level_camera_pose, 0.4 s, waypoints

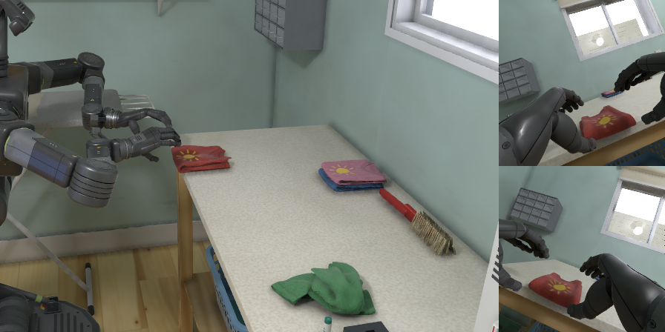R -231 695 1694, 52 62 59, 66 -73 19, 70, tips 15 4 124, 21 89 126, 4 89 125, -13 89 122, -28 91 108. L -264 696 1806, 75 62 -21, -66 73 -19, 70, tips 15 -4 124, 21 -89 125, 4 -89 125, -13 -90 122, -27 -89 109. Base. Camera 1638, 1 40 92, 100 -3 0
R442674673552562559566427519070t500500500i500500500m500500500r500500500l500500500 L434674702575562479434573481070t500500500i500500500m500500500r500500500l500500500 B500500500

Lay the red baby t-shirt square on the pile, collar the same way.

R446687675569532564534406510070 L437687702593532483466594490070l500498499
